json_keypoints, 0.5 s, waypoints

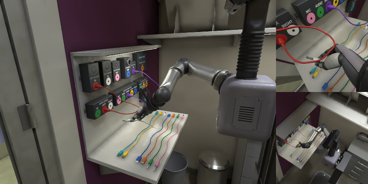R 498 26 164, 56 59 -58, 41 -80 -43, 3, tips 12 28 105, 13 49 106, 6 38 55, -9 36 48. Base. Camera 143 675 534, 42 -86 -30, -90 -43 -4
{"arm": {"points": [431.1, -45.2, 233.3, 493.4, 35.4, 168.9, 502.9, 16.9, 159.0], "thumb": [12.3, 27.7, 105.1], "index": [13.3, 49.3, 106.0], "middle": [5.5, 37.5, 55.0], "ring": [-8.9, 35.9, 48.4]}, "base": [0.0, 0.0, 0.000]}

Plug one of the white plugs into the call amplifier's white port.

{"arm": {"points": [435.2, -25.2, 281.8, 522.4, 29.6, 219.3, 522.9, 12.8, 208.5], "thumb": [13.4, 38.1, 102.3], "index": [14.9, 39.6, 102.6], "middle": [5.5, 37.5, 54.9], "ring": [-8.9, 36.0, 48.4]}, "base": [0.2, 0.0, 0.001]}
